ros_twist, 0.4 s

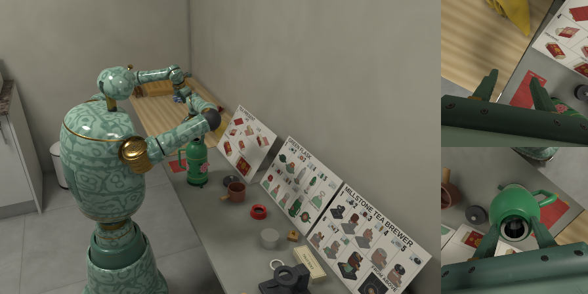R 477 -17 1007, 0 0 -100, -53 85 0, 57. L 612 272 1073, 37 2 -93, 6 -100 0, 58. Base. Camera -369 -1338 1908, 52 68 -51, 80 -60 1

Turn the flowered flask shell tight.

right_twist: {linear: {x: 0.002, y: -0.001, z: -0.013}, angular: {x: 0.00, y: 0.00, z: -1.37}}
right_gripper: {position: 0.048}
left_twist: {linear: {x: 0.000, y: 0.000, z: 0.000}, angular: {x: 0.00, y: 0.00, z: 0.00}}
left_gripper: {position: 0.058}
cmd_vel: {linear: {x: 0.000, y: 0.000}, angular: {z: 0.000}}
